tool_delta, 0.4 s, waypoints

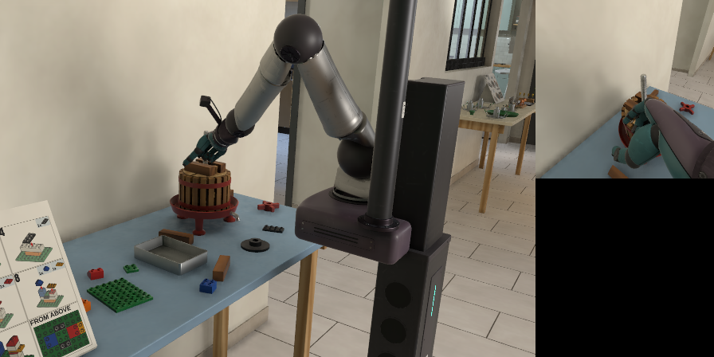R -203 381 1525, -70 71 6, 8 0 100, 29, tips 15 17 124, 15 78 126, 6 44 74, -10 40 66, -21 40 59. Base. Camera 620, 1 27 96, 100 -5 0

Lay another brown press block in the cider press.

R559376561545509458499t500500500i500499499m500500500r500500500l500500500 B500500500
